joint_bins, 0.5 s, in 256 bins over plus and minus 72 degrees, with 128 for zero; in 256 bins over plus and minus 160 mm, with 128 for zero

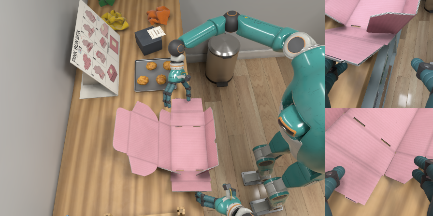R joints 64 71 -42 89 113 -70 -7, 536 -229 73, 8 62 -78, 84 38 40, 105, tips 0 -62 146, 12 61 146, -12 60 147. L joints 54 80 -46 113 110 -40 32, 481 180 57, 26 -70 -67, -96 -14 -23, 100, tips 0 59 146, 12 -58 147, -12 -57 146. Torso joints 448. Base. Camera 653 468 1115, -3 -54 -84, -99 15 -5

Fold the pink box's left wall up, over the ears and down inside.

117 121 138 102 153 132 140 213 128 128 128 128 128 128 128 128 128 128 128 128 128 128 128 128 202 128 128 128 128 128 128 128 128 128 128 128 128 128
